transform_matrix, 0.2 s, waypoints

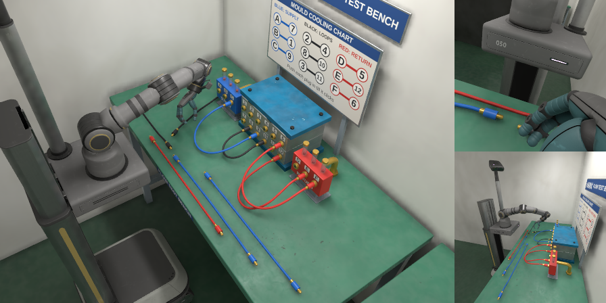R 438 78 109, -6 -49 -87, -98 18 -3, 27, tips 13 19 105, 20 60 105, 5 59 105. Base. Camera -99 -1032 1190, 38 58 -72, 84 -55 0
matrix: -0.172 -0.983 -0.063 0.438 -0.854 0.181 -0.488 0.078 0.491 -0.030 -0.871 0.109; gripper: 0.027; thumb: 0.013 0.019 0.105; index: 0.020 0.060 0.105; middle: 0.005 0.059 0.105
base: 0.000 0.000 0.000

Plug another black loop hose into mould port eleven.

matrix: -0.323 -0.931 -0.172 0.435 -0.807 0.366 -0.463 0.100 0.494 -0.011 -0.869 0.103
